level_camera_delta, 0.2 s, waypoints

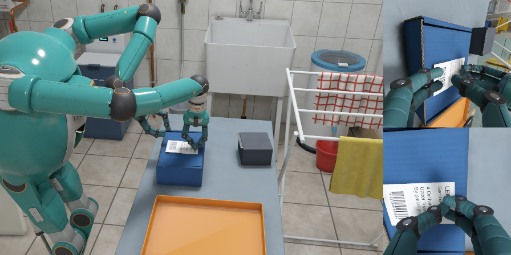R 27 807 1235, -2 100 1, 100 2 -6, 0, tips 0 -5 144, 12 2 145, -12 1 145. L -85 769 1272, 71 71 -6, 71 -71 -4, 12, tips 0 15 145, 12 -14 147, -12 -14 146. Base. Camera 902, 1 51 86, 100 -2 0

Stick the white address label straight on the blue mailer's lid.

R485504500t500508497i500495498m500496498 L503488518501500507528t500517500i500484500m500483500 B500500500
